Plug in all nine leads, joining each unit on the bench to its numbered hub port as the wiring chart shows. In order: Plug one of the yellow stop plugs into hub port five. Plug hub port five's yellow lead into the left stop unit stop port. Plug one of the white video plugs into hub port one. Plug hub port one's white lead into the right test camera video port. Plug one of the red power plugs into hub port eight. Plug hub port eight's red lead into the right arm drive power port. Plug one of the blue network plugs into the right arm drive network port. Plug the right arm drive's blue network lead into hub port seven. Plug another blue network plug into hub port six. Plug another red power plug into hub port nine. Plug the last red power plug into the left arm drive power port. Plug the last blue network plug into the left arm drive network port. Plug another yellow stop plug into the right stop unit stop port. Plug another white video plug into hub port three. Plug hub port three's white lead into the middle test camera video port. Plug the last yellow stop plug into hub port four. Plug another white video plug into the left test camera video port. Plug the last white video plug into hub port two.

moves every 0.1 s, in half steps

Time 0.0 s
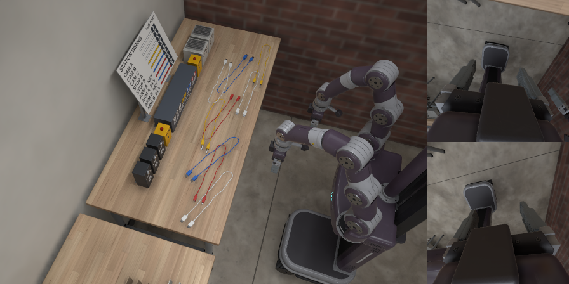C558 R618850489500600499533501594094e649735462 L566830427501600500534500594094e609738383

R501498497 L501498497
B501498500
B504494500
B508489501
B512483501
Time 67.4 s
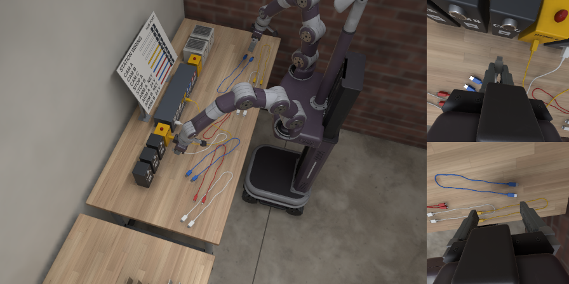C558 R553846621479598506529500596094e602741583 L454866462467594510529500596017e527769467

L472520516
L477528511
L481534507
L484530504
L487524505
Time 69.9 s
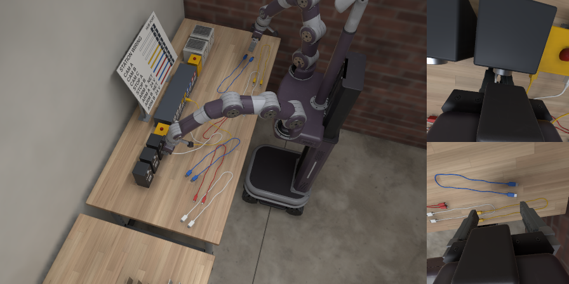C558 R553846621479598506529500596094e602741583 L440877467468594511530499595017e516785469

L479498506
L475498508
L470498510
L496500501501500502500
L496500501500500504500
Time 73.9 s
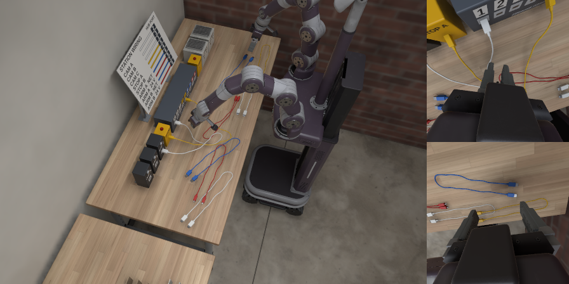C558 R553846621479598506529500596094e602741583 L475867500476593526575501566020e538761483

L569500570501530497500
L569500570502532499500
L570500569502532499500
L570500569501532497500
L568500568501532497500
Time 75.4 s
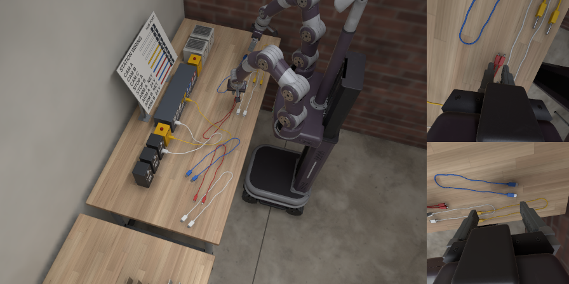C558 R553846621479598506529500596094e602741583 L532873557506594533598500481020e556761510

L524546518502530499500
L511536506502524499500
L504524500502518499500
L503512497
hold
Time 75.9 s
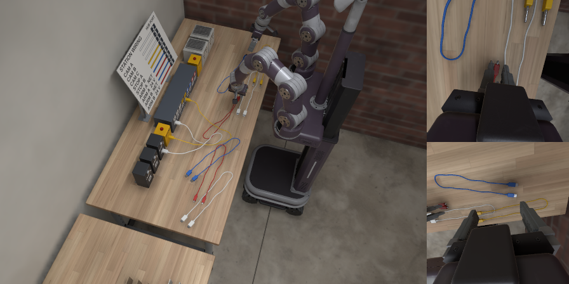C558 R553846621479598506529500596094e602741583 L535882560514594532593499462020e553768515

hold
L500498500
L499500503496500501500
L498500505494500502500
L497502508493498503500
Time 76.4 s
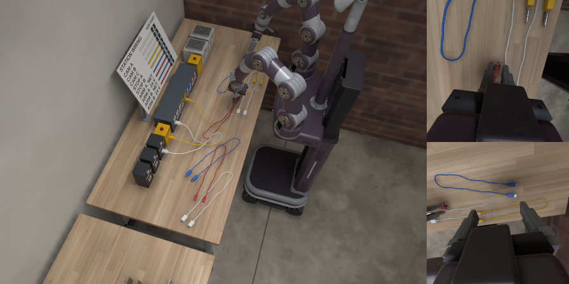C558 R553846621479598506529500596094e602741583 L535882560513595530593499462020e553768516

L497502508493496503500
L496500506494498502500
L496500506495498504500
Re500502500 L497502508493498505500e497496520
L499502507493498503500
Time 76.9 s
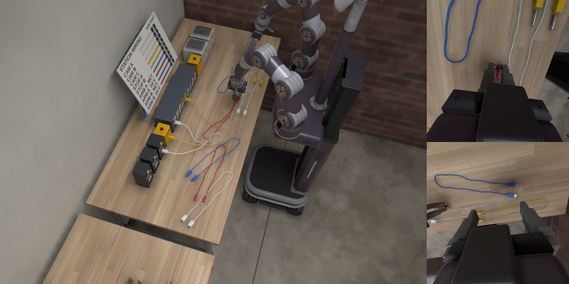C558 R553846621479598506529500596094e602741583 L533882563509597523593500465020e552768521

L499502507494498502500
L496502506494498502500
L496502506493498503500
L498502505493498503500
L498502505494498502500
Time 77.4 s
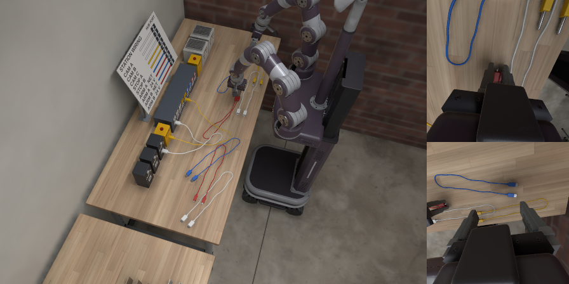C558 R553846621479598506529500596094e602741583 L532883565507598517594499466020e552768525

L496502506495496504500
L498504505493496505500
L500504504
L500508500
L501510497
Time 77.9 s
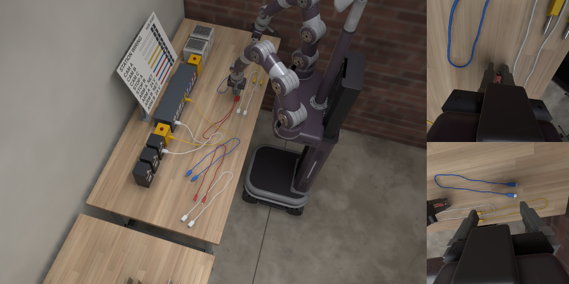C558 R553846621479598506529500596094e602741583 L531885567504599513595500468020e552770528

L500510496
L501508497
L501508497
L501510497
L499508498
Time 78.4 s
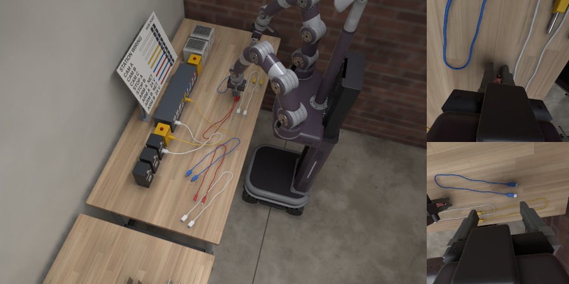C558 R553846621479598506529500596094e602741583 L532888567504599513595500468020e551772529

L501498497
hold
hold
hold
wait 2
L499498498
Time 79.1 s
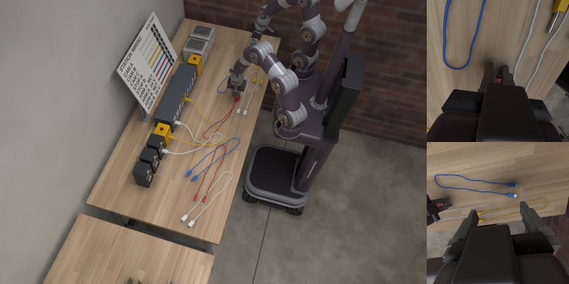C558 R553846621479598506529500596094e602741583 L532888567504599513595500468020e551772529

L493498499
L487498499
L482498498
L484496498
L493486499
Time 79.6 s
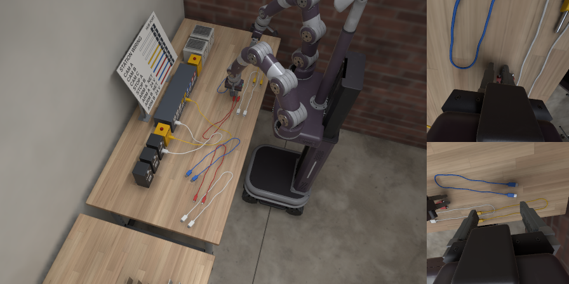C558 R553846621479598506529500596094e602741583 L528888567504599513595500468020e549773528

L502474495502498499500
L505472481511490496500
L504478466521482494500
L501486459526480494500
L502490461526480496500
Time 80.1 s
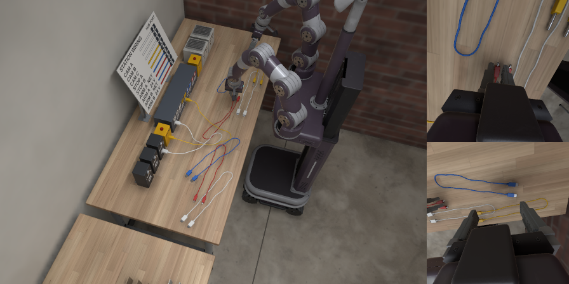C558 R553846621479598506529500596094e602741583 L528883561506596527598500480020e550768519

L501494476516486498500
hold
hold
hold
hold
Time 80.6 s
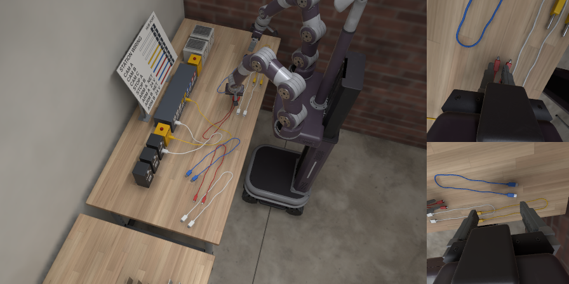C558 R553846621479598506529500596094e602741583 L528882558505594534599500486020e551768514

hold
hold
L500500496
hold
hold
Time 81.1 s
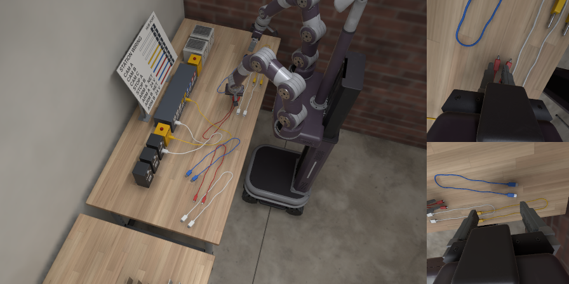C558 R553846621479598506529500596094e602741583 L528882558505594534599500486020e551768514

hold
L500500500500502500500
L498504501500504500500
L496506501500506500500
L496508500500506500500
L497508499
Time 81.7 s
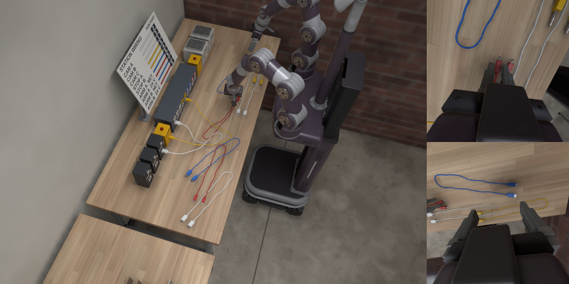C558 R553846621479598506529500596094e602741583 L527884558506594533598500482020e549769515

L502510499
L502510499
L501508497
L501510497
L502510499
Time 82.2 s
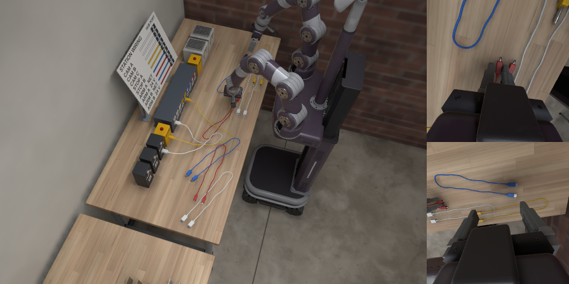C558 R553846621479598506529500596094e602741583 L527887558506594533598500481020e548772515

L502508499
L501508497
L501498497
hold
hold
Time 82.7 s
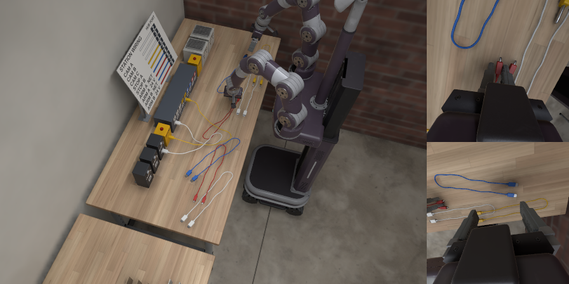C558 R553846621479598506529500596094e602741583 L527888558506594533598500481020e548772515

hold
hold
hold
hold
L502496499500500500480
hold
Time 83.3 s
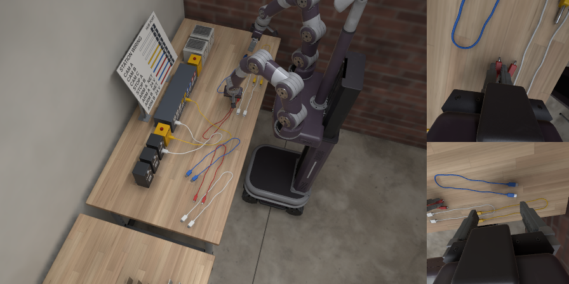C558 R553846621479598506529500596094e602741583 L527887559506594533598500481012e548772516

L501498497
hold
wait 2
L502486499
L501472497
L497464499500492500500
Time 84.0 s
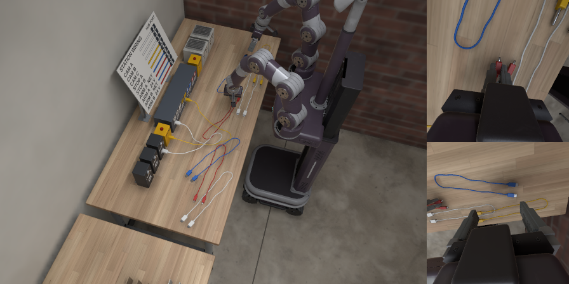C558 R553846621479598506529500596094e602741583 L527885559506594533598500482012e549770515

L496462500500484500500
L489460504500476500500
L481464507500470500500
L473468508500468500500
L470472510502466499500
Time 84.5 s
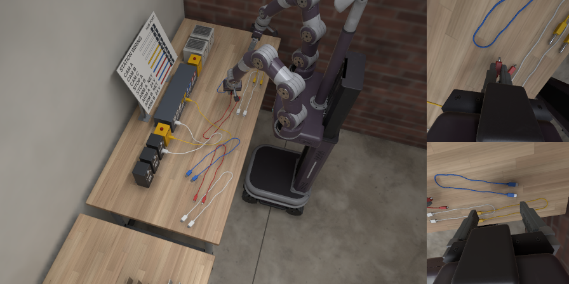C558 R553846621479598506529500596094e602741583 L523875560499594534600500502012e552762513

L466476511502466499500
L464480512500466500500
L462484513500466500500
L463486515501466502500
L462488513501466502500
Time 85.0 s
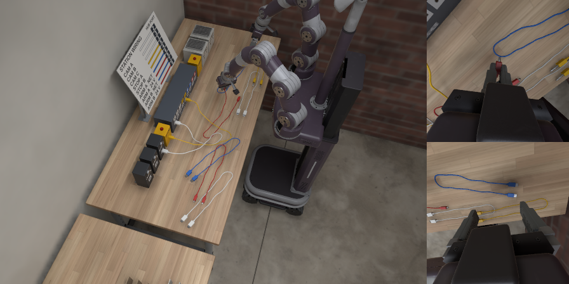C558 R553846621479598506529500596094e602741583 L512870564487594532593500538012e550760516

L462490513500466500500
L461492511500466500500
L459494512501464502500
L459494512501464502500
L459494512501466502500
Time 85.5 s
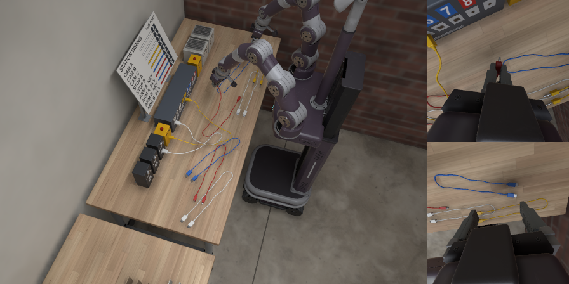C558 R553846621479598506529500596094e602741583 L501868568479594527577500563012e547762520

L461496511501466502500
L461498511500464500500
L461500511500464500500
L461500511501466502500
L463504510501466502500
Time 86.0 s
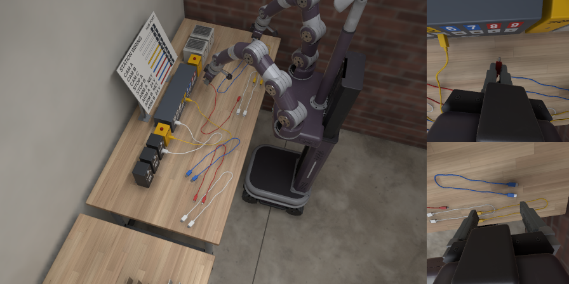C558 R553846621479598506529500596094e602741583 L489868572471594517550500587012e543768524

L467510509501466502500
L474520506501474502500
L480528504500482500500
L482530503500490500500
L484524502
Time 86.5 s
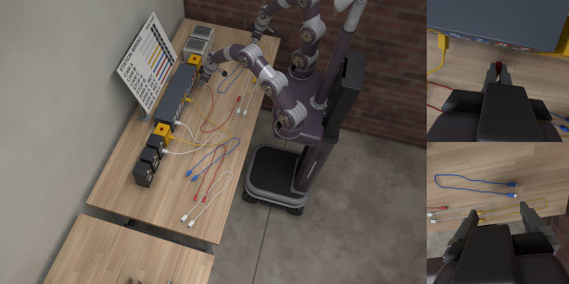C558 R553846621479598506529500596094e602741583 L482875575468594509530501595012e539778529

L486512503
L490504502
hold
hold
hold
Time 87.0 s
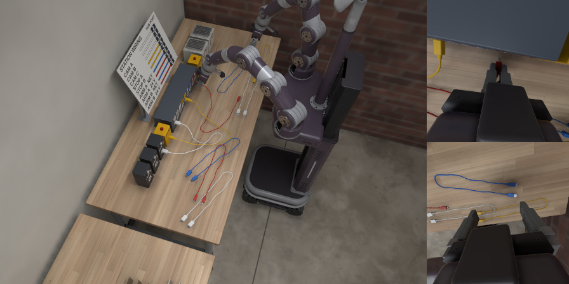C558 R553846621479598506529500596094e602741583 L479877575467594510530500595012e537780530

L497498499
L493498499501500502500
L491498499
L491498499
L492498501
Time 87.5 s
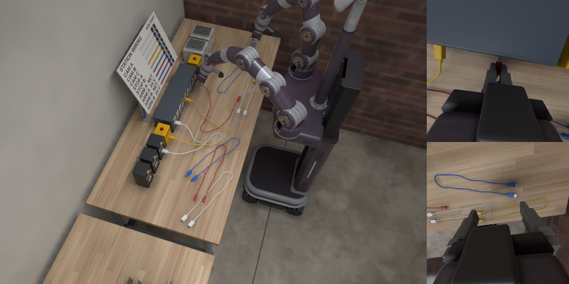C558 R553846621479598506529500596094e602741583 L477877576467594510530500595012e536781530

L490498502501500502500
L489498500
L487496501
L486496501
L482496503502498506500
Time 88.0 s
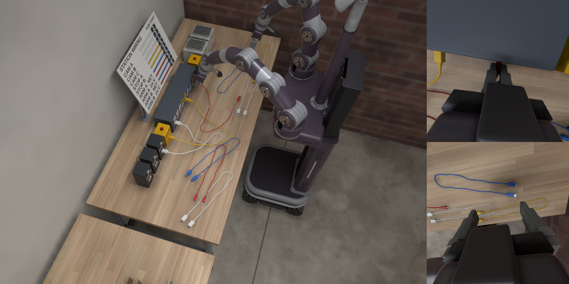C558 R553846621479598506529500596094e602741583 L475877576467594510530501595012e535784530

L480498504
L478498504
L476496505
L476498505504500505500
L472498505
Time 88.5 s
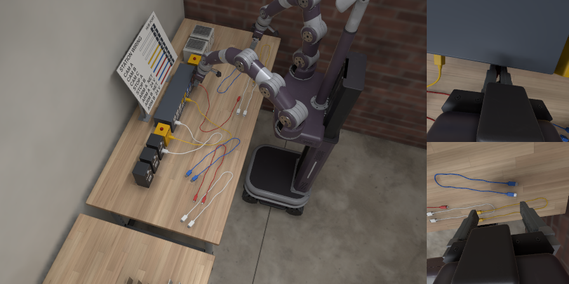C558 R554846621479597506529500596094e602741583 L474877577467594510530500595012e534785531

L497502499500500500500
hold
hold
hold
hold
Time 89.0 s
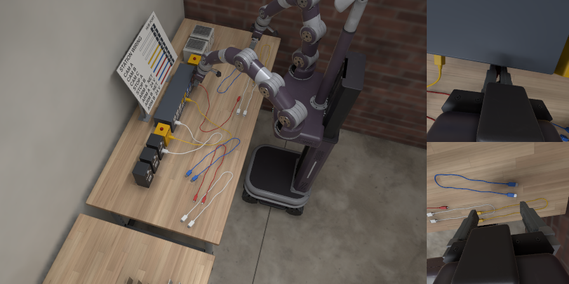C558 R553846621479598506529500596094e602741583 L474877577468594510530501595012e534785531

hold
L501502497
L507502495
hold
hold
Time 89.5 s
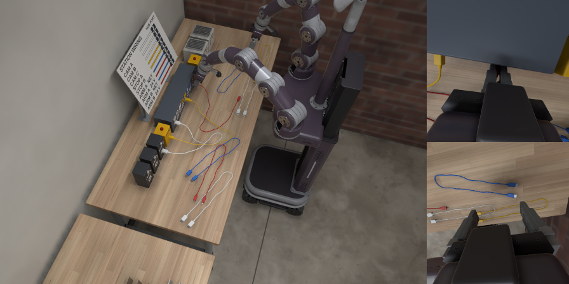C558 R553846621479598506529500596094e602741583 L474877577467594510530500595012e535784530

hold
L503496497500500500500
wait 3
L503498497500500500510
L503498497500500500509
hold
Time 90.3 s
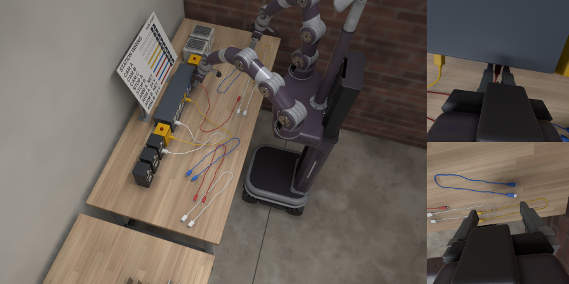C558 R553846621479598506529500596094e602741583 L474877577467594510530500595021e535784530

hold
hold
hold
R497502488500508500500 L507486495
R494506474501516502500 L512474493499500498500
R490510459501526504500 L516464481
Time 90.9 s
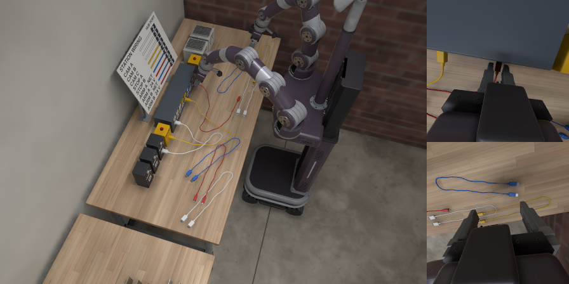C558 R552847619479598508535500594094e602741582 L476875576467594510530501595021e536781530

R485514450501532504460 L521456466
R482516445501534502460 L525454443499498498500
R482518443501536502460 L528460424499498496500
R482518443501536504468 L529468415499500496500
R482516443501534504500 L528476414498500494500
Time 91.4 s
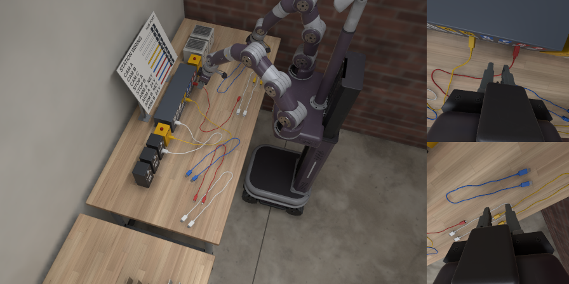C558 R547852606481597515561499579033e599742578 L481865563468594510530500596021e541765519

R482516443501534504500 L528480409
R482518443501536504500 L530482408499500496500
R481518441501536504500 L528482409499500496500
R483518440501536504500 L528482409496500495500
R483518440501536504500 L528482409496498495500
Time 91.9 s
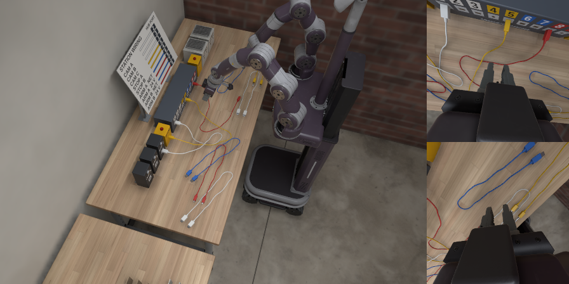C558 R542857588487596524586499551023e592746572 L489859536472596509530500595021e548754505

R483518442501534504500 L528482409499498496500
R483518442499534503500 L528482409499500496500
R483518440499536503500 L529482411498500494500
R483520440501536502500 L529482411
R483524442501534502500 L528482409497500497500
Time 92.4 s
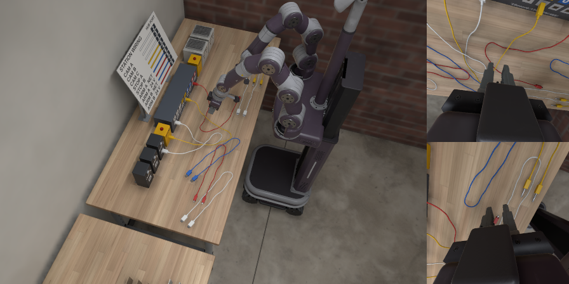C558 R537863572495595530598500519023e581752564 L497854511475596508530499596021e556746491

R484526444501534502500 L528482409496500495500
R487530447500536500500 L529482411
R489538451500536500500 L529482411497498497500
R489544457500534500500 L529482411497498497500
R494548468500534500500 L527482416499498496500
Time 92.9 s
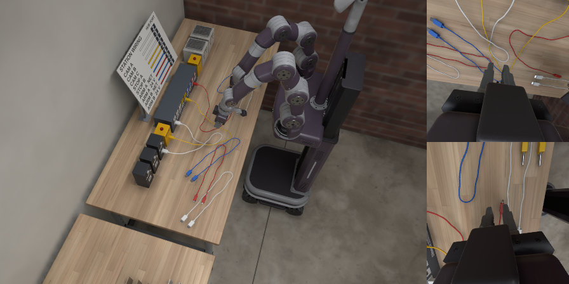C558 R533873558505594532599499485023e569762554 L504849486477597507529500596021e565742481

R499548481503534501500 L525486428498500494500
R501538493501528502500 L519490445
R502526499500520500500 L512492465
R503512501 L509494484
R503502501498502501500 L504496494497498499500
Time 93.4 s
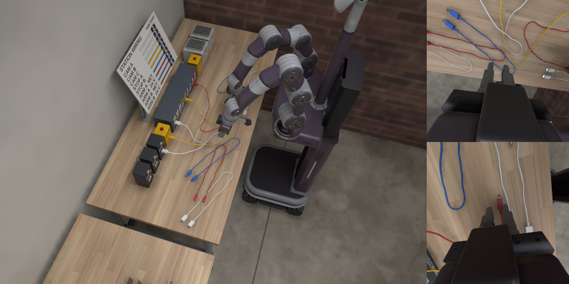C558 R533882556513594532593500463023e562770551 L508847473479598507530499596021e569741477

hold
hold
hold
hold
R503498503 L503498503
R504498505 L502498506
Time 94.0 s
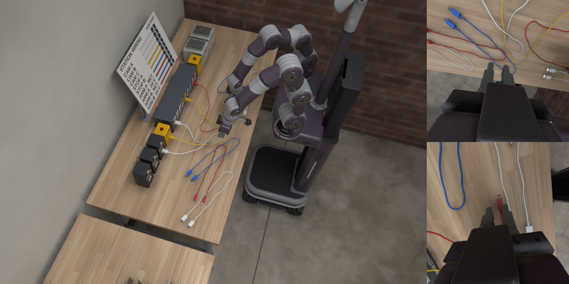C558 R533882556513594532593500463023e562769551 L508847473480598506529500596021e569741478

hold
hold
hold
R503502501500502500497
R505506502500508500500
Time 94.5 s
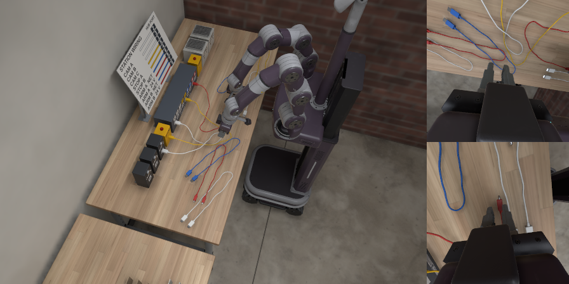C558 R533883556513594531592500462020e562770552 L508847474480598506529500596021e569741478

R508508503501512502500
R508508503501512502500
R505508502500510500500
R503510501
R503510501
